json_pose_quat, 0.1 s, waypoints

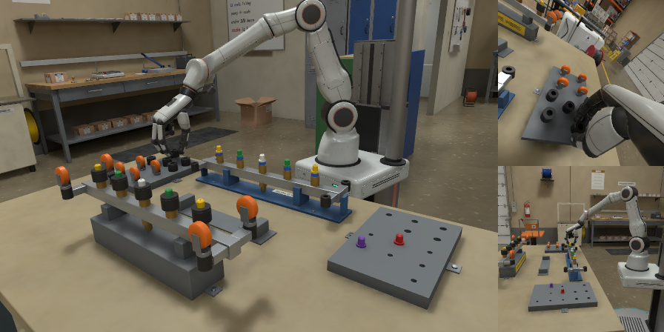R 587 -292 55, 0 0 -100, 99 -11 0, 22, tips 22 45 176, 34 89 178, 9 88 178, -14 57 87, -30 57 78. Base. Camera 1085 815 402, -56 -76 -33, -79 61 -5
{"arm": {"position": [0.587, -0.292, 0.055], "rotation": [0.002, -0.746, -0.666, 0.000], "gripper": 0.022, "thumb": [0.022, 0.045, 0.176], "index": [0.034, 0.089, 0.178], "middle": [0.009, 0.088, 0.178], "ring": [-0.014, 0.057, 0.087], "little": [-0.030, 0.057, 0.078]}, "base": [0.000, 0.000, 0.000]}

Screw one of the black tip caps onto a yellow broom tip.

{"arm": {"position": [0.586, -0.281, 0.088], "gripper": 0.007, "thumb": [0.023, 0.064, 0.170], "index": [0.032, 0.080, 0.175], "middle": [0.008, 0.079, 0.174], "ring": [-0.014, 0.058, 0.082], "little": [-0.030, 0.058, 0.074]}}
